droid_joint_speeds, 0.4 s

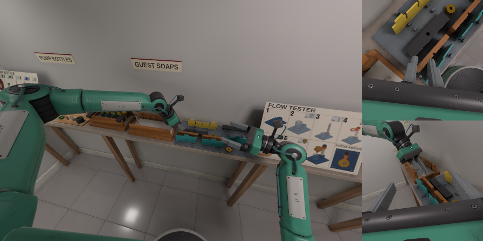R joints 9 18 8 128 -97 69 -35, 517 -168 980, 48 87 -7, 87 -49 -2, 110. L joints 99 35 -106 103 -86 46 1, 617 42 900, 22 -48 -85, -91 -41 0, 20. Torso joints 551. Base. Camera 139 7 1351, 76 6 -65, 8 -100 0

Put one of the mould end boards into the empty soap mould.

[0.00, 0.00, 0.00, 0.00, 0.00, 0.00, 0.00, 0.00, -0.32, 0.07, 0.31, -0.19, 0.56, 0.04, -1.22, 0.82, 0.000, 0.000, 0.000, 0.000]
